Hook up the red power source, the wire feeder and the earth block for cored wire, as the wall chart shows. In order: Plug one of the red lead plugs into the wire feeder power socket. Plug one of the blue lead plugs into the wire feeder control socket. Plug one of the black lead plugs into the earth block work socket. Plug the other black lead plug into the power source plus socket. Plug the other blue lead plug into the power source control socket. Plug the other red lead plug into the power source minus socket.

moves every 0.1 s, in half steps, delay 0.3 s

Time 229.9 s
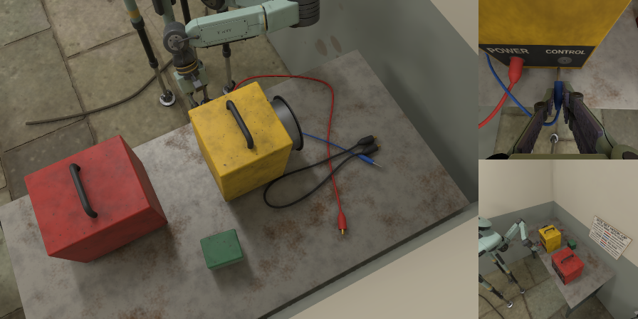C570 R474754380523586454411500455014e546700433

hold
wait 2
R500500502
hold
R498500502
hold
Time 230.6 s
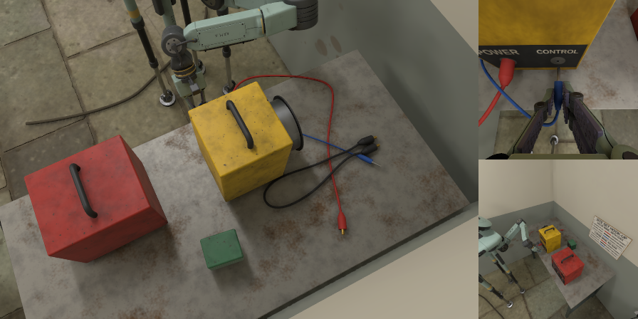C570 R472755378523585453410500457014e545701432

hold
hold
R503500496
R505500493498498500500
R505500491
R505498491498498500500
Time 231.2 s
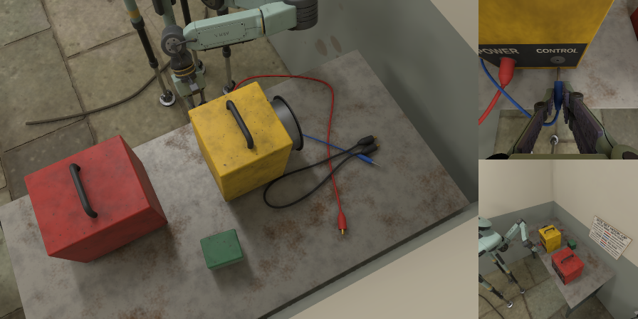C570 R472755378523585453410500457014e545701432

R506498489
R504500488
R504500488
R505500491
R505500491
